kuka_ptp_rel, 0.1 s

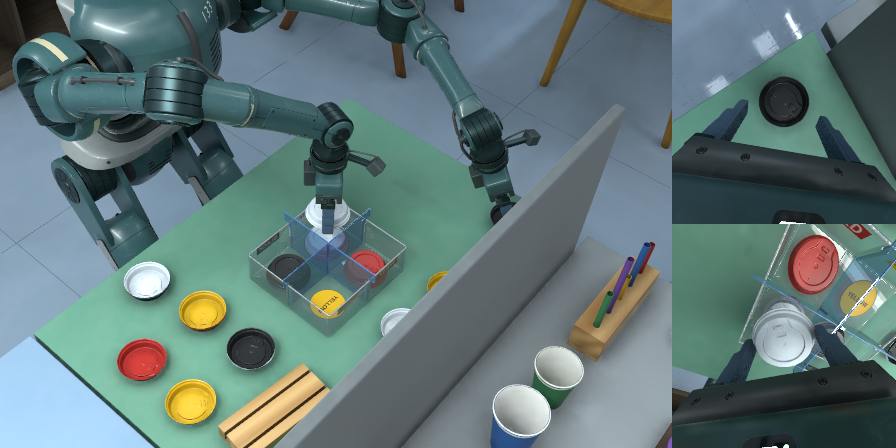R joints 118 -4 -129 88 -55 56 31, 428 43 882, 0 -1 -100, 65 -76 1, 83. L joints 84 32 -96 58 -111 73 -104, 650 319 841, 27 27 -93, 70 -71 0, 96. Torso joints 342. Base. Camera 1116 -802 2072, -41 52 -75, 76 65 3

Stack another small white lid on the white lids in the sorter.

R: PTP_REL {A1 -2.76, A2 -0.04, A3 -0.13, A4 -0.48, A5 -2.88, A6 -0.70, A7 1.38}
R: GRIP(80.1)
L: PTP_REL {A1 -0.96, A2 -0.72, A3 -0.11, A4 -1.92, A5 -0.05, A6 -1.25, A7 -0.74}
